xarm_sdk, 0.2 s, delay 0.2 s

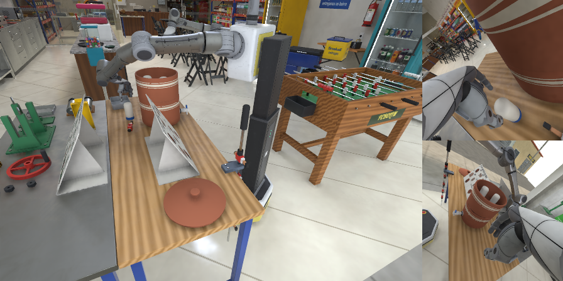R 645 18 1189, 0 0 -100, -27 96 0, 36, tips 14 25 134, 25 77 136, 6 77 136, -11 43 71. L 666 440 951, 0 -1 -100, -22 98 0, 44, tips 12 -9 134, 16 -93 135, 7 -47 80, -11 -44 71. Base. Camera -479 1245 1481, 44 -72 -54, -84 -54 4
right.set_servo_cartesian([645.0, 18.1, 1189.1, 180.0, 0.2, -164.6])
right.set_gripper_position(293)
right.move_thumb(14.3, 24.8, 134.2)
right.move_index(25.3, 76.9, 135.5)
right.move_middle(6.4, 76.6, 135.5)
right.move_ring(-10.7, 43.5, 71.3)
left.set_servo_cartesian([665.9, 439.9, 951.0, -179.7, -0.2, -167.4])
left.set_gripper_position(364)
left.move_thumb(11.8, -9.0, 134.1)
left.move_index(16.4, -92.7, 135.5)
left.move_middle(7.0, -46.6, 79.9)
left.move_ring(-10.7, -43.6, 70.9)
base.move(0.0, 0.0, 0.0)

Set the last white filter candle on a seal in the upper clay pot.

right.set_servo_cartesian([645.2, 18.2, 1188.9, 180.0, 0.1, -164.6])
right.set_gripper_position(297)
right.move_thumb(14.6, 24.9, 134.3)
right.move_index(25.1, 77.3, 135.0)
right.move_middle(6.5, 76.5, 135.6)
right.move_ring(-10.6, 43.5, 71.4)
left.set_servo_cartesian([667.2, 442.8, 906.7, -180.3, 0.1, -167.2])
left.set_gripper_position(365)
left.move_thumb(11.5, -8.8, 134.0)
left.move_index(15.5, -92.9, 135.4)
left.move_middle(7.0, -46.9, 79.3)
left.move_ring(-10.7, -43.6, 71.0)
base.move(0.2, 0.0, 0.0)
